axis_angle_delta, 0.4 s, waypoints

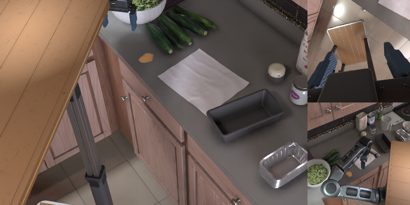R 542 -247 304, -1 0 -100, -6 -100 0, 94. Camera -690 -710 1370, 63 19 -75, 21 -98 -7

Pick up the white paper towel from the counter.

position: 2.9 -13.2 -9.2; rotation: -0.01 0.01 -1.00 16.4
